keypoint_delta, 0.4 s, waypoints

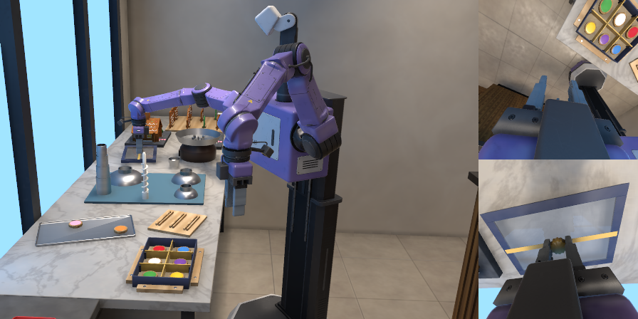R -454 687 2211, 0 100 0, 14 0 -99, 28. L 5 477 1092, 0 100 0, -35 0 94, 45. Base. Camera 723, 1 31 95, 100 -3 0

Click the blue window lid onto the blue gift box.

R502368449505499471495499526 L500500500 B500500500
